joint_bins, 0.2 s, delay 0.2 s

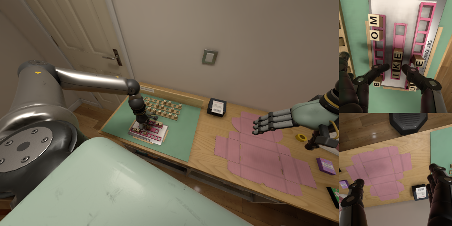R joints 144 41 -124 123 -73 35 75, 436 -212 376, 0 0 -100, 0 100 0, 126, tips 0 -75 145, 23 74 147, 0 74 147, -23 74 147. L joints 86 72 -112 121 -66 -17 145, 394 357 72, 7 0 -100, -99 -15 -7, 24, tips 0 22 145, 23 -92 137, 0 -20 147, -23 -92 137. Torso joints 794. Base. Head 28 53. Camera 120 36 713, 53 28 -80, 47 -88 0

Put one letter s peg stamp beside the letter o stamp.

129 128 128 128 127 129 128 255 128 128 128 128 128 128 128 128 128 128 128 128 135 118 128 107 128 139 119 49 128 128 128 128 126 127 128 128 128 128 127 127 126 128 128 128 128 128
